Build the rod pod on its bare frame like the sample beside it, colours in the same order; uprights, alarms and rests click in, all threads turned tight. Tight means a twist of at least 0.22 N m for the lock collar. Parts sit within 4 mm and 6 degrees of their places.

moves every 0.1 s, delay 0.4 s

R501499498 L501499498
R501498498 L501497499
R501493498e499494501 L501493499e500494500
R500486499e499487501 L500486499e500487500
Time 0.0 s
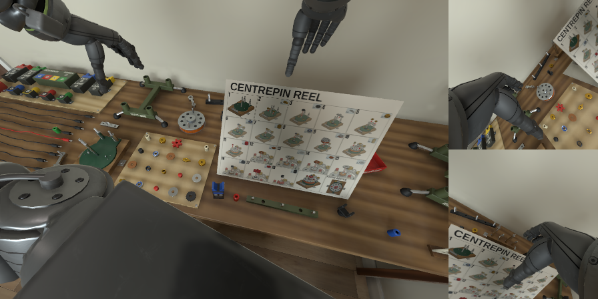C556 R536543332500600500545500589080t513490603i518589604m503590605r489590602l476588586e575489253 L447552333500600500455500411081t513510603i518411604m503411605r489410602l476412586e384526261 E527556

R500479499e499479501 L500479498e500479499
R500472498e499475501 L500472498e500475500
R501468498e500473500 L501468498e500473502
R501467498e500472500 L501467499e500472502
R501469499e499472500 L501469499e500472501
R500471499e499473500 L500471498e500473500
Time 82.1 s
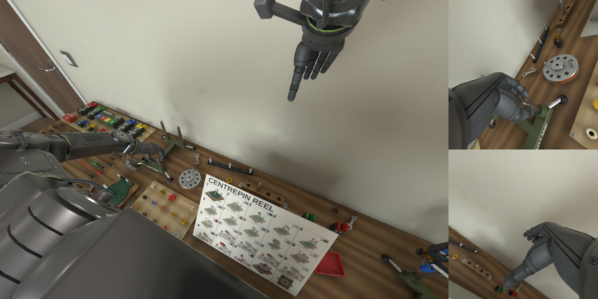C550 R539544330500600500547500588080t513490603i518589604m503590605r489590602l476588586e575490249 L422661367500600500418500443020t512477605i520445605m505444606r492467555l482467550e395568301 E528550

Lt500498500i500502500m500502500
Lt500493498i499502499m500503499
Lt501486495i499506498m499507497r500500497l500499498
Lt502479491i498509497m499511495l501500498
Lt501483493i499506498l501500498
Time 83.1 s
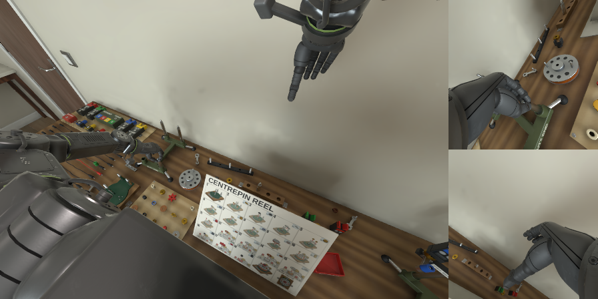C550 R539544330500600500547500588080t513490603i518589604m503590605r489590602l476588586e575490249 L422661367500600500418500443001t513467604i519456604m505450606r492466553l483467547e395568301 E528550

Lr500500498
L500499499t501492497i500501500r500499498l500499499
L500501499t501491497m499507497
L500503498l500499499
L500505498r499499499l500499499
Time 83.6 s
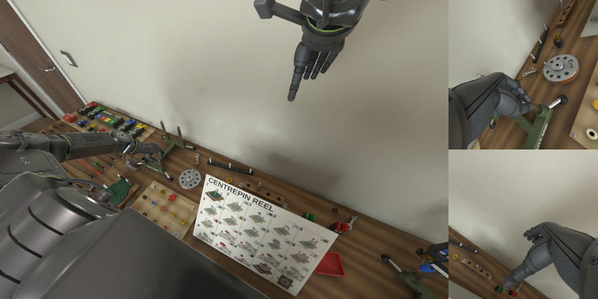C550 R539544330500600500547500588080t513490603i518589604m503590605r489590602l476588586e575490249 L422661367500600500418500443003t513468604i519455604m506449606r492466550l482467545e395568301 E528550

L500506498t500491496i500502499
L500508498t501489496m500508497
L499510499t501487495i499503499r500499499
L499511499t501483493i499504499m500509496
L499512498m500510496
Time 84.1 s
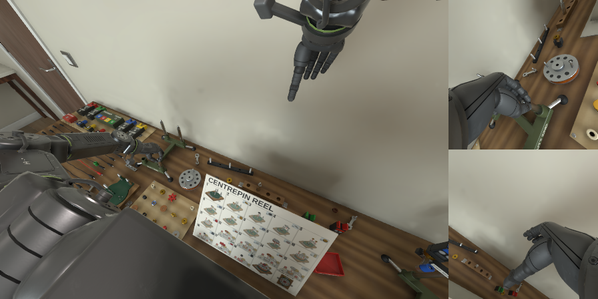C550 R539544330500600500547500588080t513490603i518589604m503590605r489590602l476588586e575490249 L422661368500600500418500443002t513467604i519455604m505450606r492465548l482465543e395569301 E528550

L499513499
hold
hold
Lt501484494i499503499m499509496
Lt501485494m499508496
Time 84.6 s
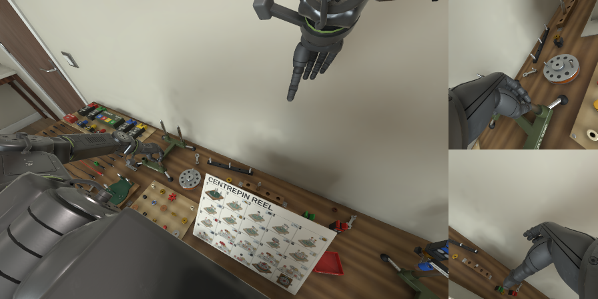C550 R538544330500600500547500588080t513490603i518589604m503590605r489590602l476588586e574491251 L422662369501600501418501442002t513468604i519456603m505451605r491464547l482465543e395570303 E528550

Li499502499
L499512499t501493498i500501500m500504499
L499509499t501500500i501500500m501500500
L499507499t500501500i500499500m501499500
L499505499t500502500i500498500m500498500
L499503498t500502500i500497501m500497500
Lt500503500i500496501m500496500
L500500499t500507501i501489503m500495501r500501503l500500502
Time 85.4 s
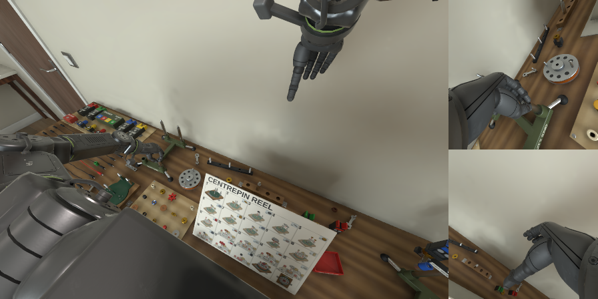C550 R538544330500600500547500588080t513490603i518589604m503590605r489590602l476588586e574491251 L422662369500600501418501442002t513469604i519457603m505451605r491464547l482465543e395570303 E528550

L500495499t500508501i501486504l500501503
L499489499t499508501i501483504m500498500r500501506l500502505
L499482500500500501500t499502500i501490502r500501504
L499481499i500499500r500500503l500500502
Li500503500r500500502l501500501
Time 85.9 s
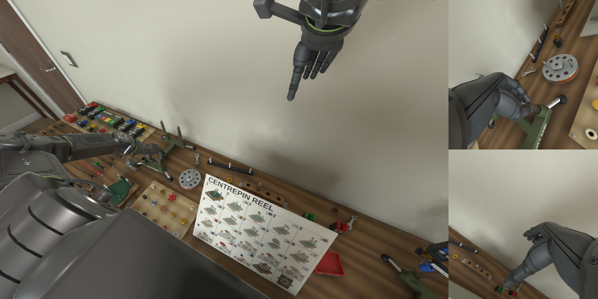C550 R538544330500600500547500588080t513490603i518589604m503590605r489590602l476588586e575491250 L422662368500600500418500443011t513474604i519455602m505446605r492465548l482465544e396569301 E528550

Lt500499500l501500501
Li500502500l500500501
Lr500500501l500500501
Ll500500501
L503498498500501500500t500503500i500497500m500497500r500501501
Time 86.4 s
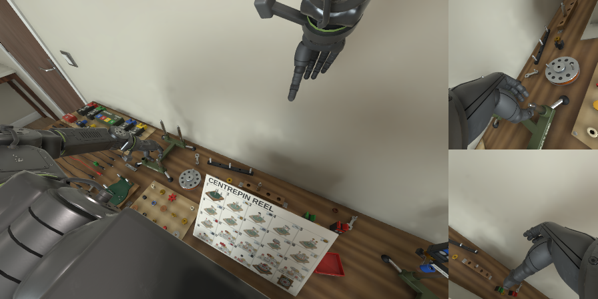C550 R539544330500600500547500588080t513490603i518589604m503590605r489590602l476588586e575490249 L421656368499600500418499443021t512477604i520443606m505445605r492466554l482467548e394564301 E528550

L516495494500505500500t500505500i500496500m500495500
L533491491500511500500t500504500
L553488486500517500500
L568486484500522499500
L577485482500525499500
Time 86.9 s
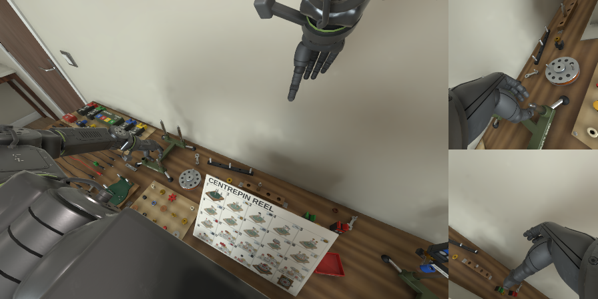C550 R539544330500600500547500588080t513490603i518589604m503590605r489590602l476588586e575490249 L422656368499600499418499443023t512478604i520443606m505443605r492466555l482467550e394564300 E528550

L581485481500526499500
L582487480500526500500
L582489480500526500500e524527519
L582491480500526500500
L582493480500526499500
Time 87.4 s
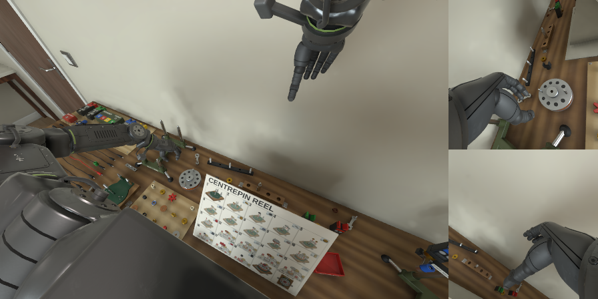C550 R539544330500600500547500588080t513490603i518589604m503590605r489590602l476588586e575490249 L445652362500600499406499467029t512481604i520440606m505440605r492466556l482467550e395565302 E528550

L582496480500526499500
L582499481500527499500
L582504480500527499500
L582508480500526499500e567530525
L581513480501526499500
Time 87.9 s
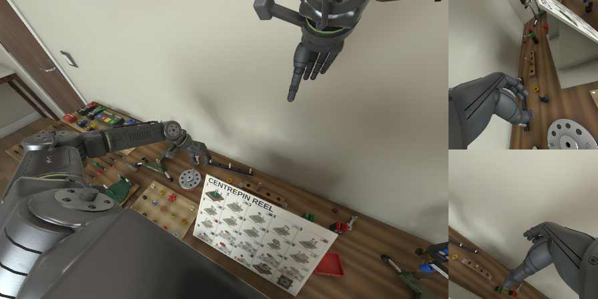C550 R538544330500600500547500588080t513490603i518589604m503590605r489590602l476588586e575490249 L479648355499600499400499503029t512481604i520440606m505440605r492466556l482467550e405576309 E528550

L580516480501525500500
L579519480501525500500
L577521480501524500500
L565523483501521499500
L550523486501516499500
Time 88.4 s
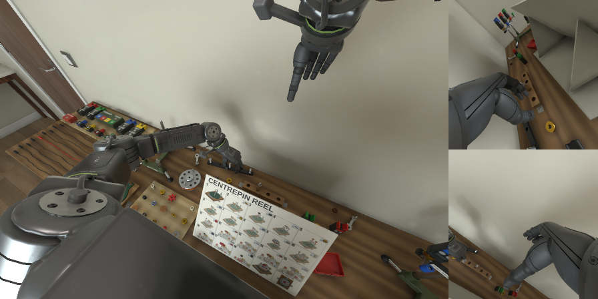C550 R538544330500600500547500588080t513490603i518589604m503590605r489590602l476588586e575490249 L512652347500600499408501540029t512481604i520440606m505440605r492466556l482467550e429590319 E528550

L529517491
L513509494501504500500
hold
hold
hold
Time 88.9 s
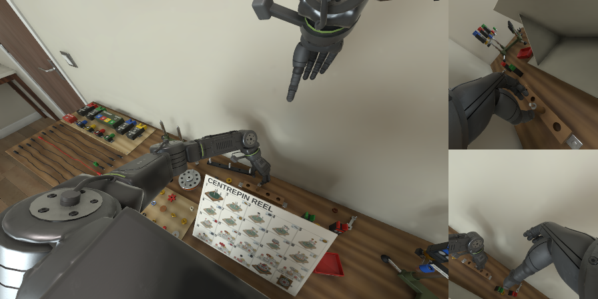C550 R538544330500600500547500588080t513490603i518589604m503590605r489590602l476588586e574490249 L539661341500600499425501566029t512481604i520440606m505440605r492466556l482467550e461597321 E528550

L500499499500500500500
hold
hold
L501515500
L501529501
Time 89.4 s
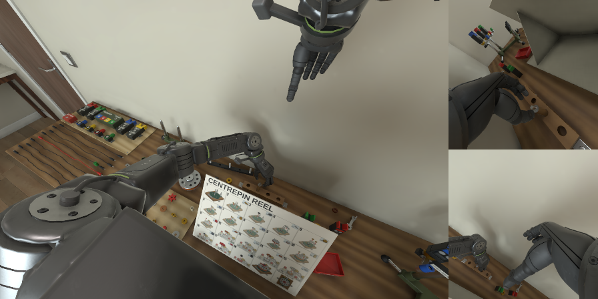C550 R538544330500600500547500588080t513490603i518589604m503590605r489590602l476588586e574490249 L541663341500600500426500567029t512481604i520440606m505440605r492466556l482467550e467597321 E528550

L501536500
L500532499
L500521498
hold
hold
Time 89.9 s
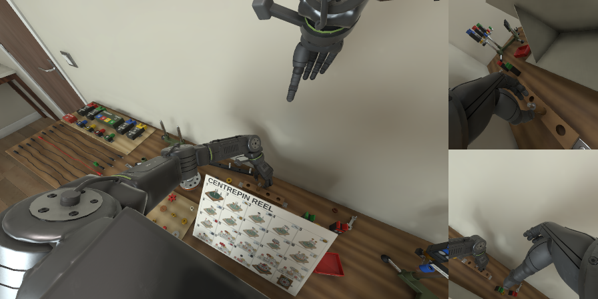C550 R538544330500600500547500588080t513490603i518589604m503590605r489590602l476588586e574490249 L542668341500600499426500567029t512481604i520440606m505440605r492466556l482467550e469598319 E528550

hold
hold
hold
Lt500495500i500506500m500505500
hold
Lt500495500i500506500m500505500
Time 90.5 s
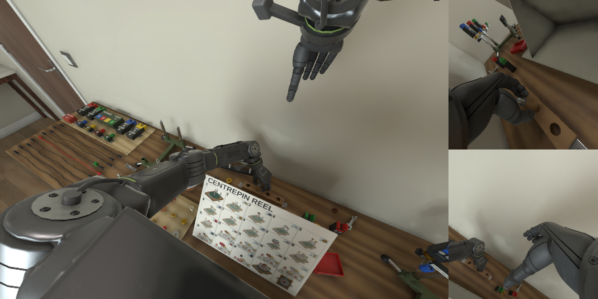C550 R538544330500600500547500588080t513490603i518589604m503590605r489590602l476588586e574490249 L542675341500600500426500567029t512481604i520440606m505440605r492466556l482467550e475600316 E528550

Lt500496500i500506500m500505500
Lt500496500i500506500m500505500
Lt500496500i500507499m500505500
Lt500498500i500507499m500505500
Lt500501500i500501499m500505500
Lm500505500
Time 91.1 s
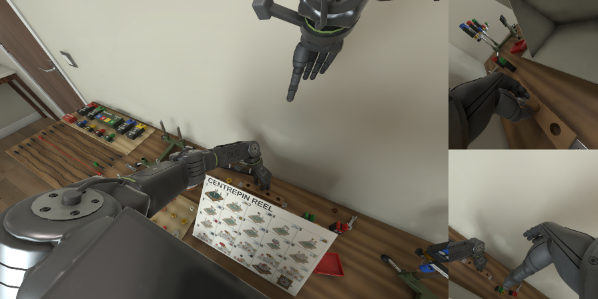C550 R538544330500600500547500588080t513490603i518589604m503590605r489590602l476588586e574490249 L542675341500600500426500567017t512476604i520447606m505446605r492466556l482467550e475600316 E528550

Lm500505500
Lt501491498i499504499m500501499
Lt502485496i499507498m500503497r500500498l500500498
Lt501487497i499506499l501500498
Lt501488496i498507498m499505497r500500497
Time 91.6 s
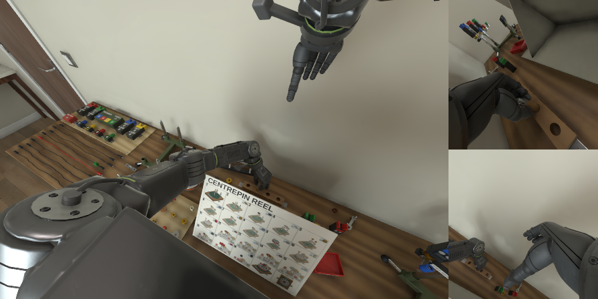C550 R538544330500600500547500588080t513490603i518589604m503590605r489590602l476588586e574490249 L542675341500600500426500567011t512476605i520452605m505453606r492466556l482467550e475600316 E528550

Li498508497l501499498
Lr500500498
Lt502488497r500500498l500500498
Lt503487496i498508497r500500498l500500498
L499497499r500500498
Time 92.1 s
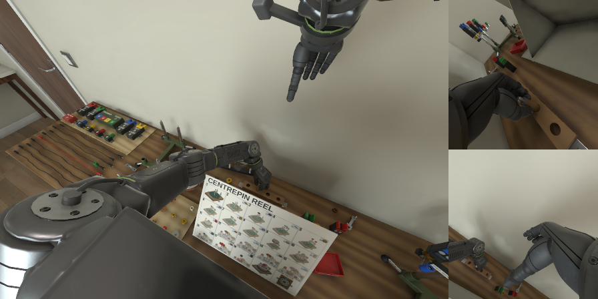C550 R538544330500600500547500588080t513490603i518589604m503590605r489590602l476588586e574490249 L542675341500600500426500567008t512473604i521452606m505453605r492467553l482467548e475600316 E528550

L500489499t503486496r500500498l500500498
L497479501500499500500i498509497r500499498
L487473510500491500500l500499499e468493512
L473473520500481500500i497510496m500505498r500499499l500499499e452492514
L458475533500470500500t503485495r500499499
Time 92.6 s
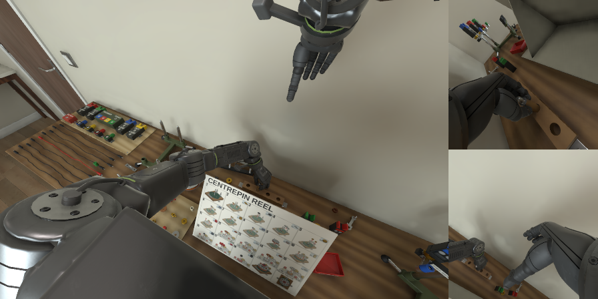C550 R538544330500600500547500588080t513490603i518589604m503590605r489590602l476588586e574490249 L542675341500600500426500567008t511473604i521452605m505454604r492467550l482466545e475600316 E528550

L447477541500463499500t503484495i497511496l500499499
L442478546500459499500
L440479547500457500500r499499499
L440479547501457500500
L440480547501457500500e450481497
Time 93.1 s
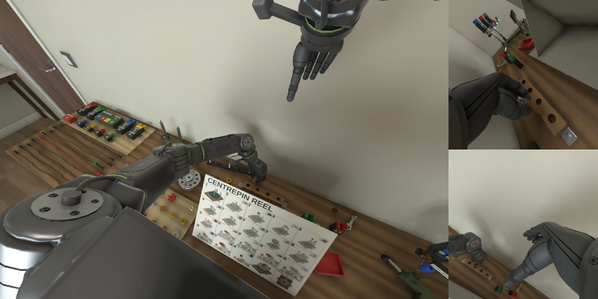C550 R538544330500600500547500588080t513490603i518589604m503590605r489590602l476588586e574490249 L535666347499600500416500554007t512473604i520452606m505454605r492465548l482465543e460598321 E528550

L441480545501457500500
L440482543500457500500
L440483539500456500500t503485495i497512495
L439485535501456499500
L439487530501456499500
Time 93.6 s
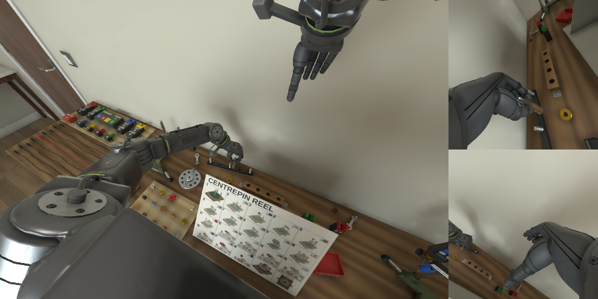C550 R538544330500600500547500588080t513490603i518589604m503590605r489590602l476588586e575490249 L511658367500600501400500497007t512472604i521452606m505454605r491464547l482465543e435593320 E528550

L438489525501457499500
L438490520501457500500
L437492516501457500500
L437494511501456500500
L436496507501456499500
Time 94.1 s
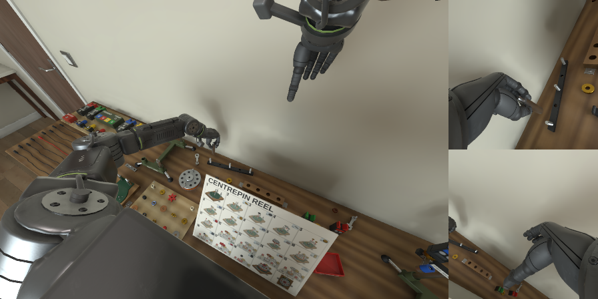C550 R538544330500600500547500588080t513490603i518589604m503590605r489590602l476588586e575490249 L486651383500600501421500439007t512473604i521452606m505454605r491464547l482465543e419585317 E528550

L436498502501456499500
L435500497501456500500
L434502492500456500500i496513495
L434504488500456500500e486488490
L433506485500456500500
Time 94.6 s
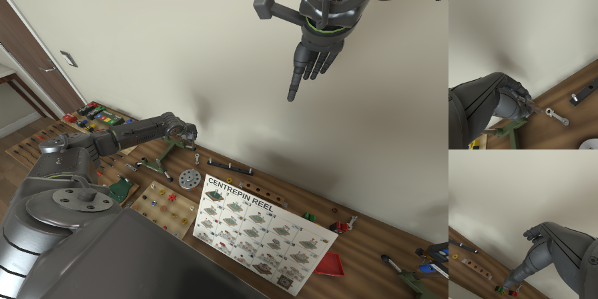C550 R538544330500600500547500588080t513490603i518589604m503590605r489590602l476588586e575490249 L460649390500600501470501404007t512473604i521453606m505454605r491464547l482465543e409580311 E528550

L433506483500456500500
L433507482500456500500
L433507481500456499500
L434508482500457499500
L438510482500459499500
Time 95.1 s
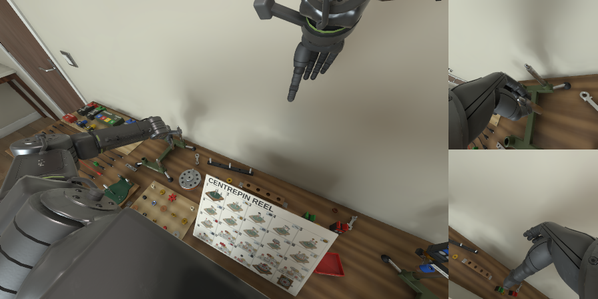C550 R538544330500600500547500588080t513490603i518589604m503590605r489590602l476588586e575490249 L433650388500600502531502405007t512473604i521452606m505454605r491464547l482465543e402575306 E528550

L451513485500467500500
L466515488500476500500
L481512492i496514494m500504499
hold
hold
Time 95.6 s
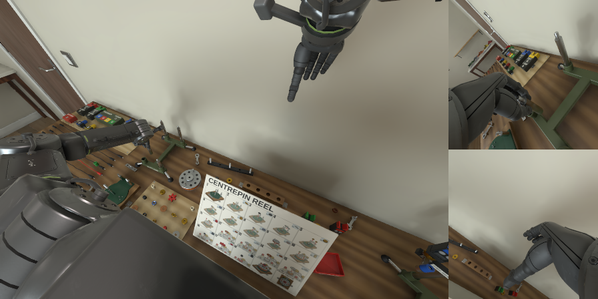C550 R539544330500600500547500588080t513490603i518589604m503590605r489590602l476588586e575490249 L405653382500600503580502440007t512473604i521452606m505454605r491464547l482465543e399573304 E528550

Li498513494
hold
hold
L501500498
L501501498500499501500
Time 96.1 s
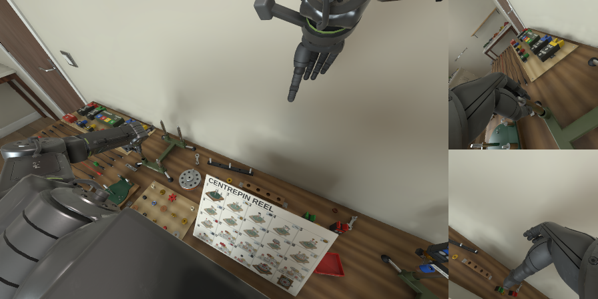C550 R539544330500600500547500588080t513490603i518589604m503590605r489590602l476588586e575490249 L396657379500600503591502458007t512473604i519452606m505454605r491464547l482465543e400576303 E528550

L501503498
L501503498
L501504498500500501500
L501504498
L501505498t501485495i498514494m500503498
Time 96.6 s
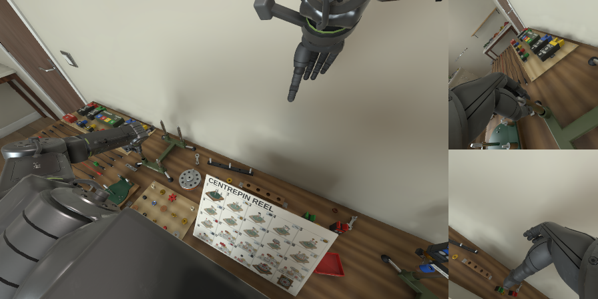C550 R539544330500600500547500588080t513490603i518589604m503590605r489590602l476588586e575490249 L396657379500600503591502458007t512473604i519452606m505454605r491464547l482465543e400576303 E528550

L501506499
L500506499
L500506499
L500506498
L501506498
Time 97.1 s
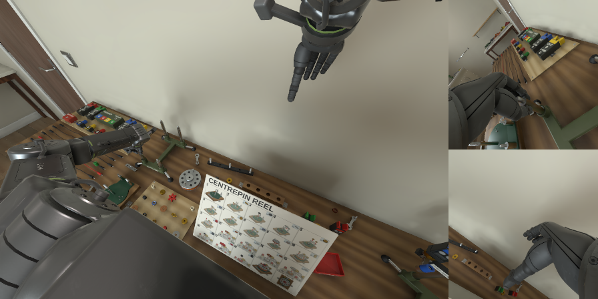C550 R539544330500600500547500588080t513490603i518589604m503590605r489590602l476588586e575490249 L396660379498600503591503458007t512473604i519452606m505454605r491464547l482465543e401578304 E528550

L501506498
L501506499
L500506499
L500506499
L500506498
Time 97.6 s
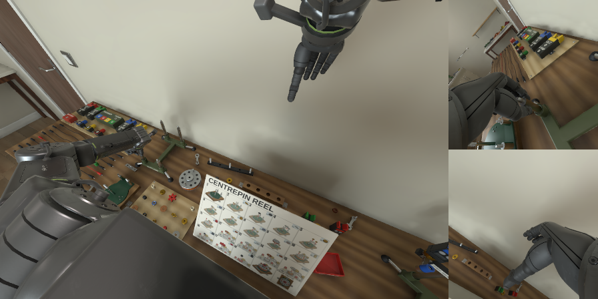C550 R539544330500600500547500588080t513490603i518589604m503590605r489590602l476588586e575490249 L396663379498600503591503458008t511473604i519452606m505454605r491464547l482465543e402580304 E528550

L501506498
L501505498
L500499498i499513495m501503499
L500498499
hold
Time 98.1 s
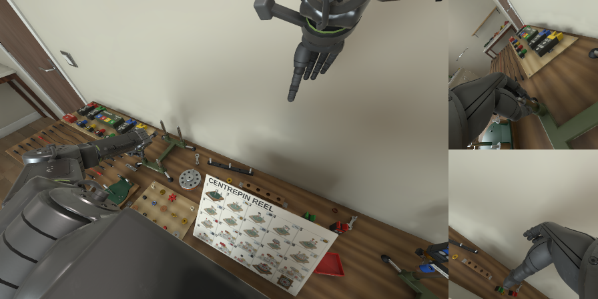C550 R539544330500600500547500588080t513490603i518589604m503590605r489590602l476588586e575490249 L396666379498600503591503458008t511473604i519452606m505454605r491464547l482465543e404583304 E528550

hold
hold
hold
L501499498t503487496i497510496
L501499498500499500500t501495499i499504499m500501500
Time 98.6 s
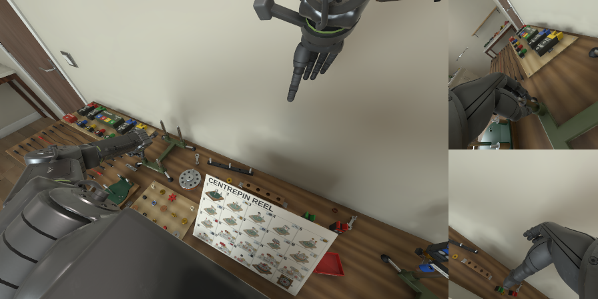C550 R538544330500600500547500588080t513490603i518589604m503590605r489590602l476588586e575490249 L396666379498600503591503458007t510473604i521453605m506454605r491464547l482465543e404583304 E528550

Lt500501500i500499500m500499500
L501499498500500500500t500501500
L500499499500501500500t500502500i500499500m500498500
L500498499t500502500i500498500m500497500
L500494499499501500500t500504500i500495500m500494500
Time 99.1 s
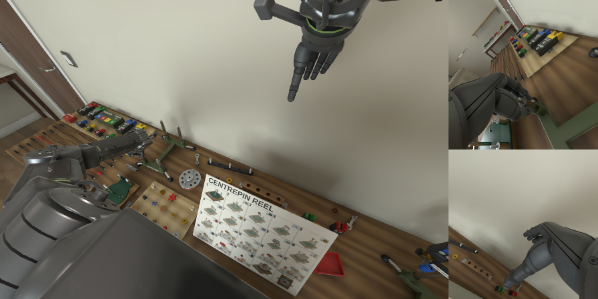C550 R539544330500600500547500588080t513490603i518589604m503590605r489590602l476588586e575490249 L396666379498600503591503459008t510473604i521453606m506453605r491464547l482465543e404583304 E528550

L501488499498500499500t502504500i499493500m500493500r500502502l500501501
L502484499t502501500r500502505l501502504
L502484499498500499500t502499500i499498500r500501504l500501503
L502488499l501501505
L501493499499500499500r500500502l500501503
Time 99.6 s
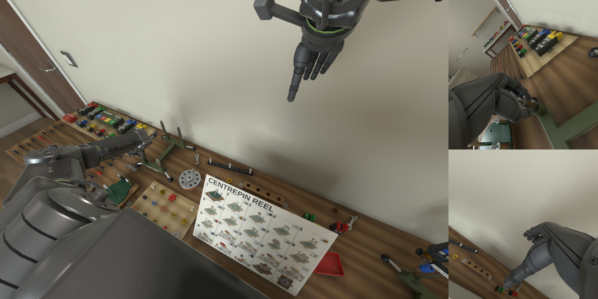C550 R539544330500600500547500588080t513490603i518589604m503590605r489590602l476588586e575490249 L396666379498600503591503458015t510477605i521449606m506449605r491464547l482465543e404583304 E528550

Ll500501503
L500498498r500500502
hold
Lr500500502l501500501
Lt501495500i500506500m500505500
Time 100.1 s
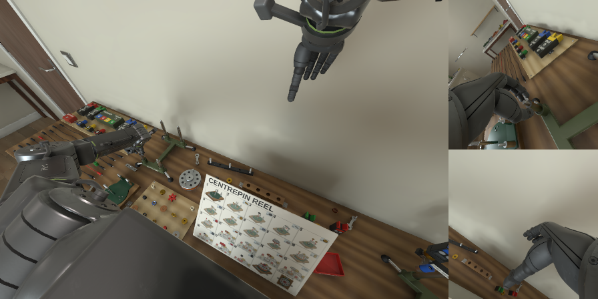C550 R539544330500600500547500588080t513490603i518589604m503590605r489590602l476588586e575490249 L397661379499600500591501458021t512478605i520445606m506444605r491466552l482467548e402580304 E528550

hold
Lt500495500i500507500m500506500
Lt500495500m500505500
Lt500497499i500503499m499502499
Lt501490497i499505498m499505498r500500499l500500499
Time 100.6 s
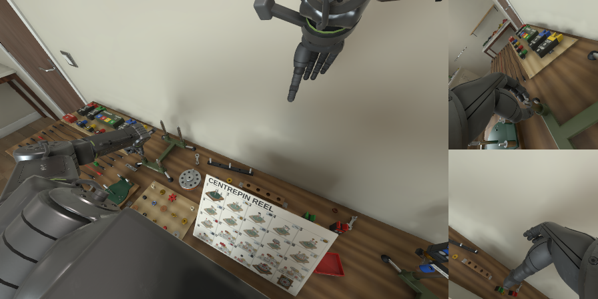C550 R539544330500600500547500588080t513490603i518589604m503590605r489590602l476588586e575490249 L397661379500600500591500458018t512476605i520446606m506445605r491466555l482467550e402579304 E528550

Lt500498500i500500499m500501500r500500501l500499500
Lt500498500i500502500m500501500
Lt501494498i499506498m500503499r500500499l500500499
Lt501492497m500504498r500500497l500500498
Lt501494498i499505499l501500498
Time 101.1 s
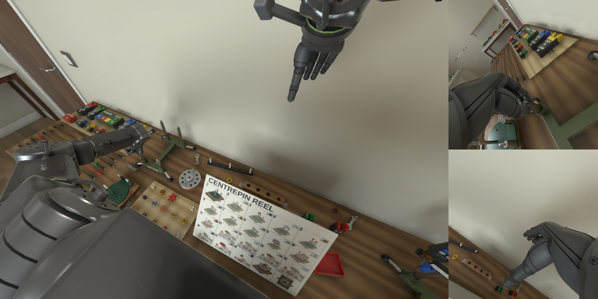C550 R539544330500600500547500588080t513490603i518589604m503590605r489590602l476588586e575490249 L397661379500600500591500458004t513469604i520453605m505452605r491466555l482467550e402579304 E528550

Lt501496499i499503499m500501499r500500498l501500498
L501499499t501498499m500501500r500500498l500500498
L501501499
L500503499i500502499r500499499
L500505498
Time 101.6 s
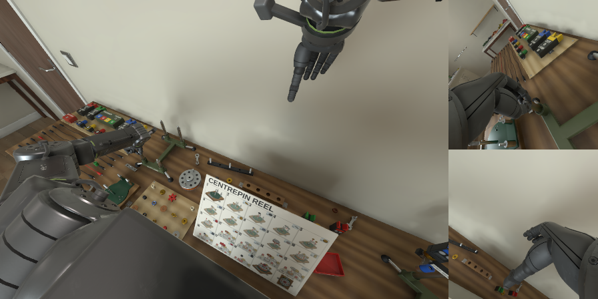C550 R539544330500600500547500588080t513490603i518589604m503590605r489590602l476588586e575490249 L397661379500600500591500458002t512468604i520454605m505454604r491466553l482467548e402579304 E528550

L500506498t501496499
L501508498t502493498i499503499r500499499
L501509499t502489497i499504499m500502500r500499498l501499498
L501511499t502487497i499505499m500502500
L500513499t502487496r500499498
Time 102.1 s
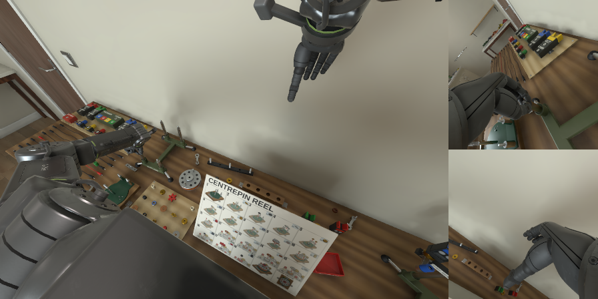C550 R539544330500600500547500588080t513490603i518589604m503590605r489590602l476588586e575490249 L397661379500600500591500458002t512470604i520455605m505455604r492466551l482467546e402580305 E528550

Lt501490497r500499498l500499498
Lt501493498i499503499m500501501
Lt500495498i499502499m500500501
Lt500496499i499501499m500499501r500501501l500501501
L501512498t500497499r500501502l500501502
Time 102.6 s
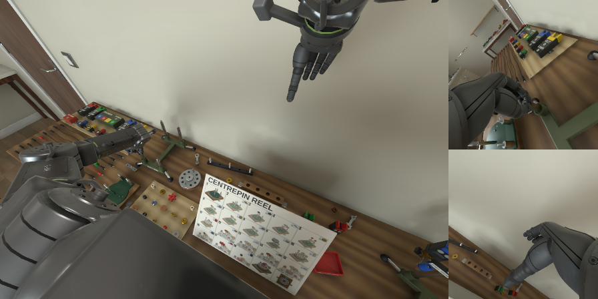C550 R538544330500600500547500588080t513490603i518589604m503590605r489590602l476588586e574491251 L396662380500600501591501458001t513469604i520456605m505456603r492465549l482466544e402581306 E528550

Lm500498502r500501503l500501503
L501510498t500498500i500501500m500499501r500500501l500500501
L501508498t500500501m500501500r500500498l500499499
L501506498t500501500i500499500m500499500r500500498
L501504498t500502500i500498500m500498500
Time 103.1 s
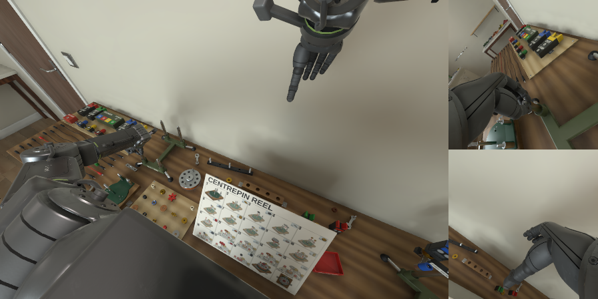C550 R538544330500600500547500588080t513490603i518589604m503590605r489590602l476588586e574491251 L396662381500600501591501458002t512470604i520455605m505456603r492465549l482466544e403581306 E528550

L501503498t500503499i500497500m500497500r500499499l500500499
L501502498t500504500i500496500m500496501
L501499498t500509501i501489501m501491503r500500502l500500501
L500494497t500509501i501487501m501488503r500501504l501502503
L500488498t500505500i500488501m501487504r500501503
L500482499t501500500i499497500m500488503r500502503l500500502
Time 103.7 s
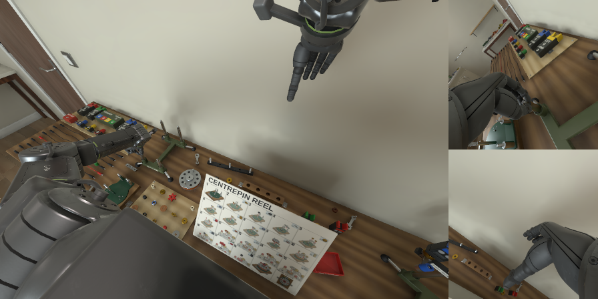C550 R538544330500600500547500588080t513490603i518589604m503590605r489590602l476588586e575491250 L396662380500600500591500458003t512470604i520455604m505455602r492465548l481465544e403581305 E528550

L501482499499500500500t500498500i500502500m500498501r500502503l500500501
L501487498t500498500m500503500l500500501
Lr500500502l500500501
Ll500500501
Lr500499502l501500503
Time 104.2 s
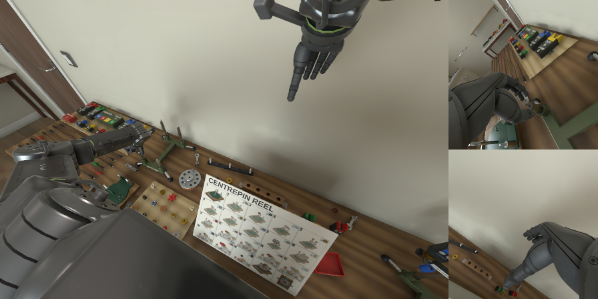C550 R538544330500600500547500588080t513490603i518589604m503590605r489590602l476588586e575490249 L397659379500600500591500458025t512479604i520441605m506441605r492466551l482467546e401579304 E528550

hold
Ll500500501
Rr500499500
Ri501500500m501500500r500483501l501493503
Ri502500500r501456489l503469505
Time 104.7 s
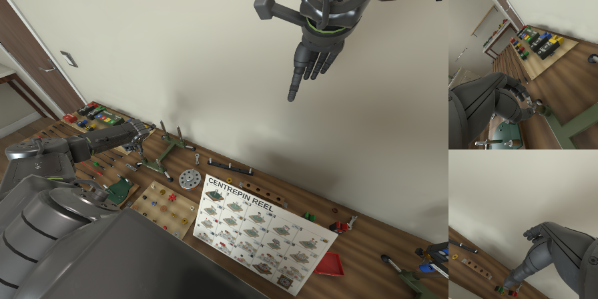C550 R539544330500600500547500588080t513490603i518589604m503590605r489590602l476588586e575490249 L397656379500600499591500458021t512477604i520444605m506444605r492467555l482467548e401577304 E528550

Rm502500500r502448464l506449488
Rr502466456l505455464
Rr501488467l504479461
Rl500497477
Rr500500496l500500494
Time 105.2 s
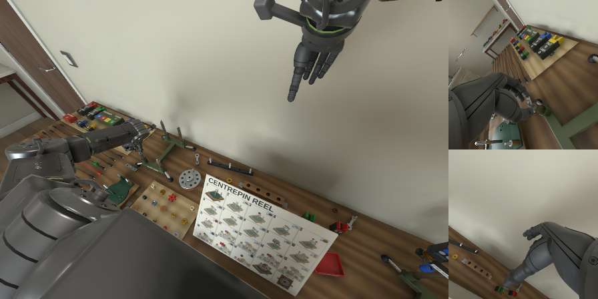C550 R539544330500600500547500588080t513490603i519589604m504590605r490556598l478566591e575490249 L397656379500600499591499458021t512477604i520444605m506444605r492466556l482467550e401577304 E528550

R502501497t500502501i500495501m500497500r500500498l500500498
R511511494500499500500t500508501i500489501m500492500
R523524491500497500500t500511501i500486501m500488500
R538539486500495500500t500512500i500488500m500488500
R548550483500494500500t500512500i500489500m500488500
